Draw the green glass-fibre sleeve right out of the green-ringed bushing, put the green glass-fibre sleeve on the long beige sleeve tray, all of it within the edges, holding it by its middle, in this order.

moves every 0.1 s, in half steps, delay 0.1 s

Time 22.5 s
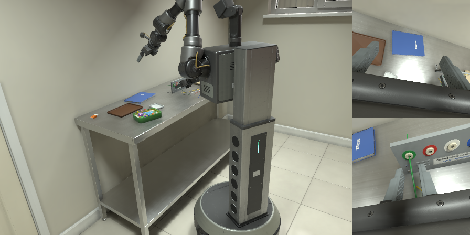C522 R490646749429547552559500581027e604605734 L445574679450561562564478574110e522487623

hold
R502500499500500500473
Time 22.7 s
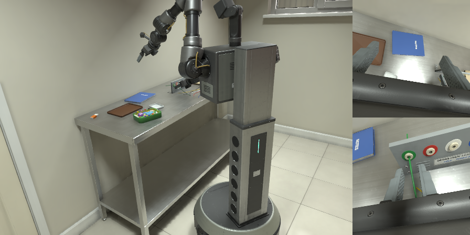C522 R490646750429547552559500580027e604605734 L445574679450561562564478574110e522487623

hold
R500500500
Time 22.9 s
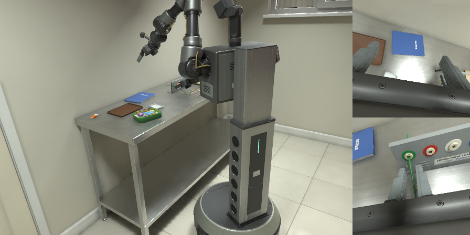C522 R490646750429547552559500581010e604605734 L445574679450561562564478574110e522487623

hold
hold
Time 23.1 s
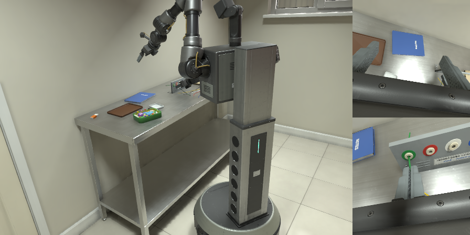C522 R490646750429547552559500580002e604605734 L445574679450561562564478574110e522487623

hold
hold
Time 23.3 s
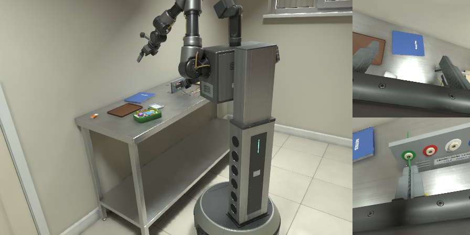C522 R490646750429547552559500580002e604605734 L445574679450561562564478574110e522487623

R500500500498500497500
R502500499495500494500
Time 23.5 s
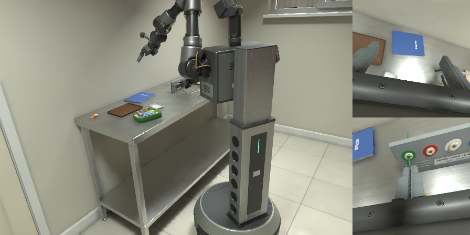C522 R490646750429547552559500580002e604605734 L445574679450561562564478574110e522487623

R500498497489500485500
R502496496485500479500
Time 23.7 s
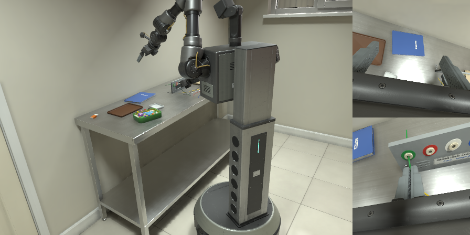C522 R490646750430549552559500580002e603605734 L445574679450561562564478574110e522487623

R506492495484500477500
R514492492485500479500
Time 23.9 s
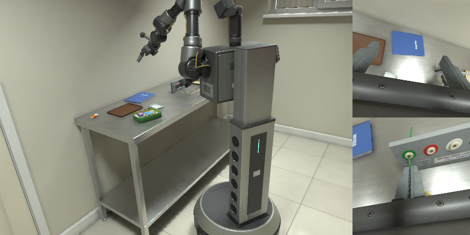C522 R490646749433556549559500581002e601604733 L445574679450561562564478574110e522487623

R526490481489500485500
R537486473
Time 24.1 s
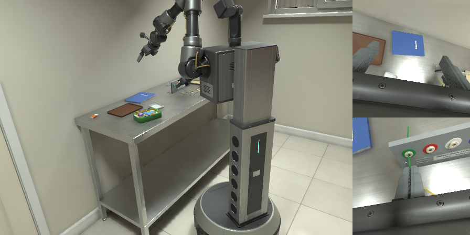C522 R491645749437563546559500581002e598603733 L445574679450561562564478574110e522487623

R545484467
R548484468
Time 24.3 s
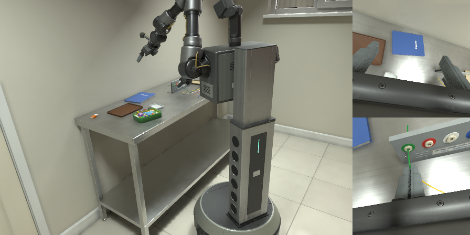C522 R495644746439566544559500581002e599602733 L445574679450561562564478574110e522487623

R550486464
R551488461
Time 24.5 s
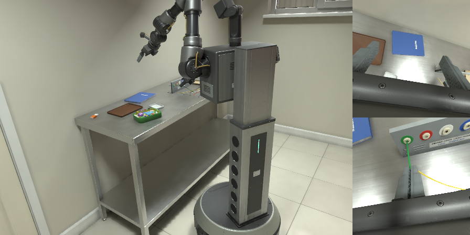C522 R500642743439565544559500581002e602602734 L445574679450561562564478574110e522487623

R552488460
R552488462e511474509
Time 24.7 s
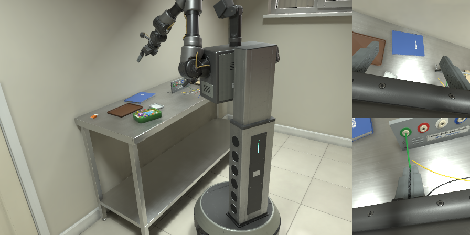C522 R505641739439565544559500581002e604602735 L445574679450561562564478574110e522487623

R542490469e507466510
R528494477e501464509
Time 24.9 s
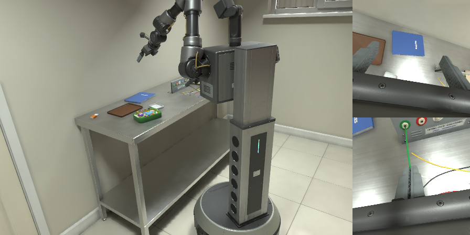C522 R510640735439565545559500581002e606601736 L445574679450561562564478574110e522487623

R515500487e500480503
R506500495e500494500
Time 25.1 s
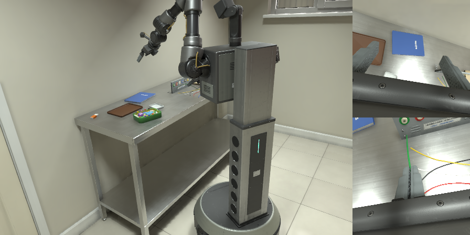C522 R513639733439565545559500581002e606598737 L445574679450561562564478574110e522487623

Re499496498
hold
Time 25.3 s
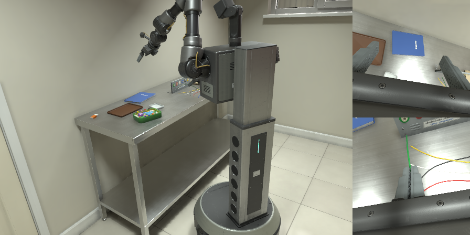C522 R514639732439566545559500581002e606597737 L445574679450561562564478574110e522487623

hold
hold
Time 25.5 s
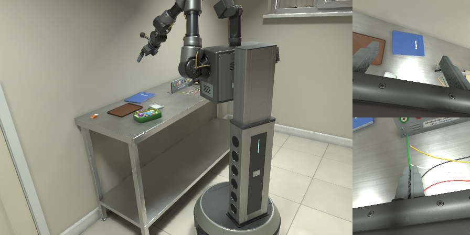C522 R514639732439566545559500581002e606596737 L445574679450561562564478574110e522487623

R507500510e512488503
R516498523e530480510
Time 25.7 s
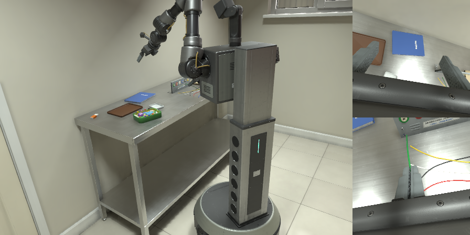C522 R514639732439566545559500581002e606596737 L445574679450561562564478574110e522487623

R534496544500500500500e555480514
R549496564
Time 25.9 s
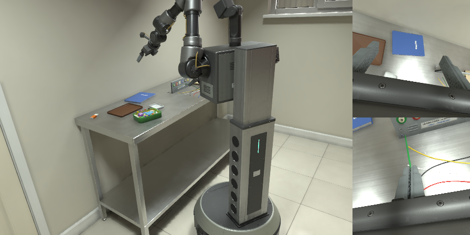C522 R515639734439566545559500580002e609594738 L445574679450561562564478574110e522487623

R560496580e601514513
R566494588e606520507
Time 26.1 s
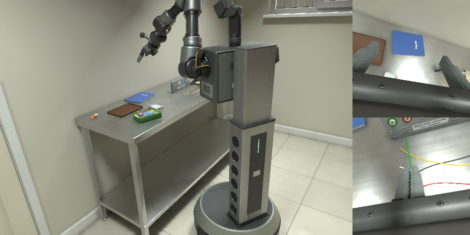C522 R520639740440566545559500580002e616593740 L445574679450561562564478574110e522487623

R570494590
R569494591
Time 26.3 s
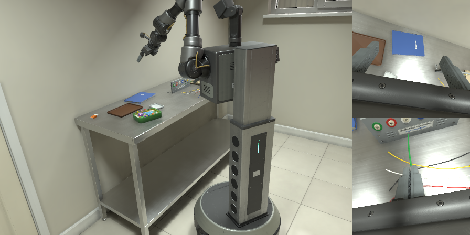C522 R526638749440566545559500580002e627595741 L445574679450561562564478574110e522487623

R569494591
R567494590
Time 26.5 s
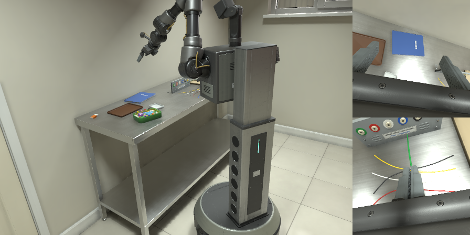C522 R533638758439566545559500580002e637596741 L445574679450561562564478574110e522487623

R566494591
R564496592
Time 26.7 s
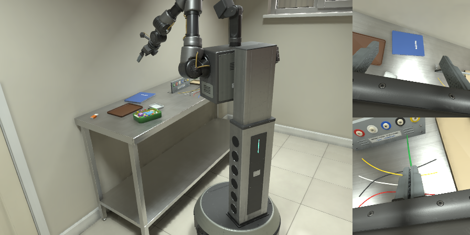C522 R540637767439566545559500581002e645595740 L445574679450561562564478574110e522487623

R562500596
R553504597
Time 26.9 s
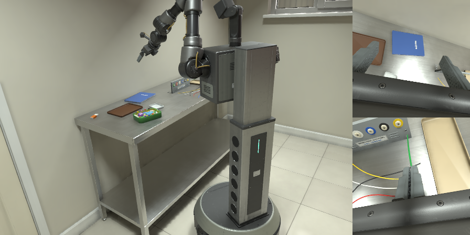C522 R546637776439566545559500581002e651595739 L445574679450561562564478574110e522487623

R527514592
R500526582
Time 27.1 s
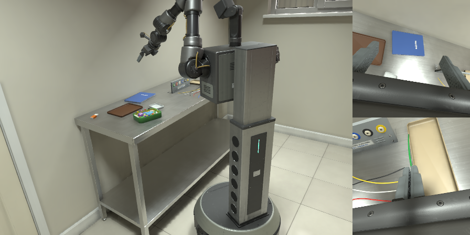C522 R552637786439566544559500581002e654594738 L445574679450561562564478574110e522487623

R477536561
R468540538
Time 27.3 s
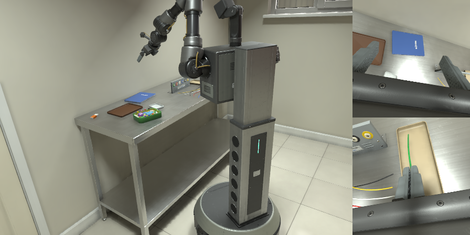C522 R553639795439566544559500581002e652595739 L445573679450561562564478574110e522487623

R474540519
R486540508
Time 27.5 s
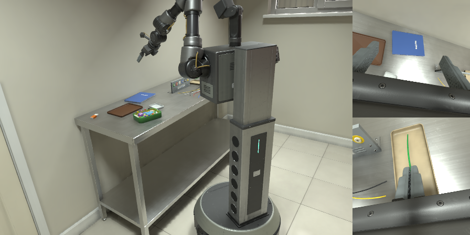C522 R550643799439566544559500581002e647597739 L445574679450561561564478574110e522487623

R494540502
R497540500
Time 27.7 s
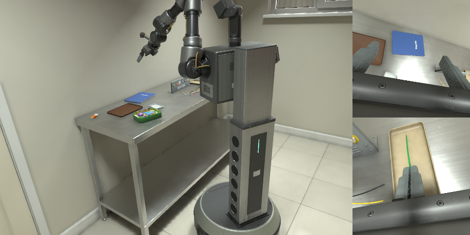C522 R548647800439566545559500581002e645599739 L445574679450561562564478574110e522487623

R499536498
R499528498
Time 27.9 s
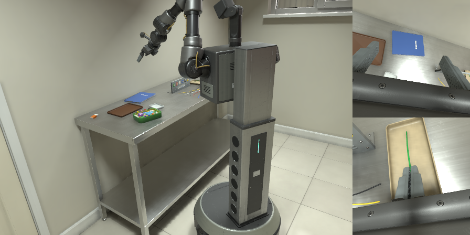C522 R548651801439566545559500581002e644601739 L445574679450561562564478574110e522487623

R499516498
hold
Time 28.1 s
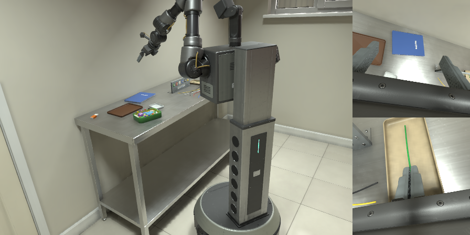C522 R548655800439566545559500581002e644603738 L445574679450561562564478574110e522487623

hold
hold
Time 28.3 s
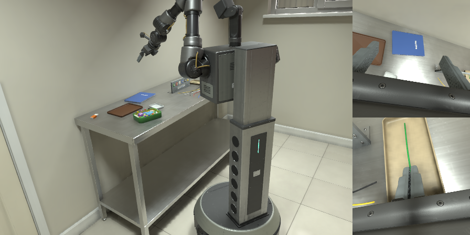C522 R548655800439566545559500581002e644603738 L445574679450561562564478574110e522487623

R500500500500500500520
hold
hold
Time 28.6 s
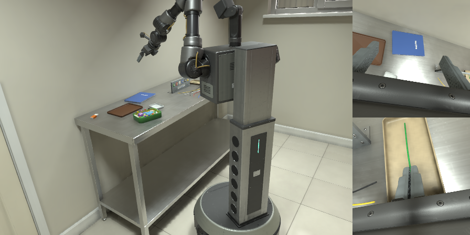C522 R548655800439566545559500581002e644603738 L445574679450561562564478574110e522487623

hold
hold
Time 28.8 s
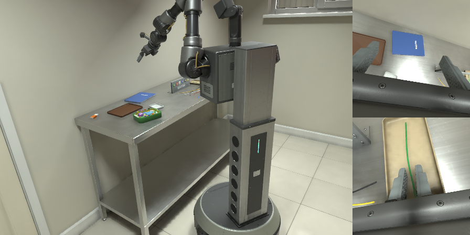C522 R548655800439566545559500581022e644603738 L445574679450561562564478574110e522487623

hold
R503492498500500500503
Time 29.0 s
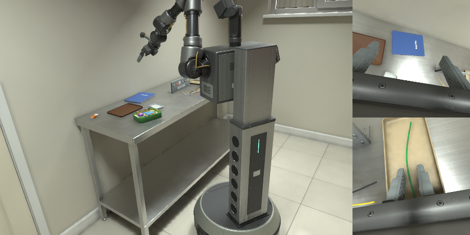C522 R548655800439566545559500581022e644603738 L445574679450561562564478574110e522487623

R506482495
R513464491500500500506
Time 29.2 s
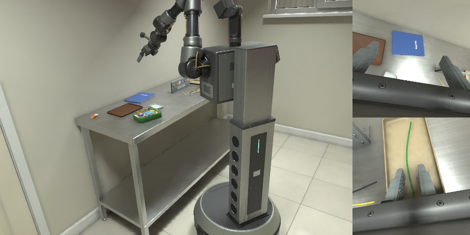C522 R548655800439566545559500581025e644603738 L445574679450561562564478574110e522487623

R523446484
R534432475501500502512
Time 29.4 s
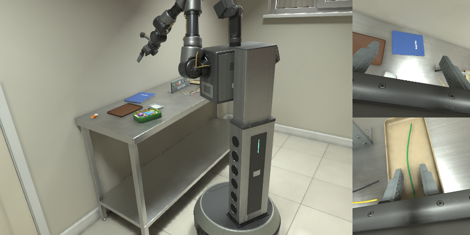C522 R549652799439566545559500581031e646601738 L445574679450561562564478574110e522487623

R543422467504500505500
R552416462505500506513
